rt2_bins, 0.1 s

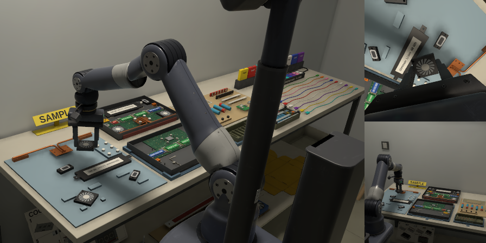R 628 65 94, 0 0 -100, 64 77 1, 55. Base. Camera -409 768 809, 59 -67 -44, -71 -70 10

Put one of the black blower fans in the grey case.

0 123 106 128 128 128 105 151 128 128 128
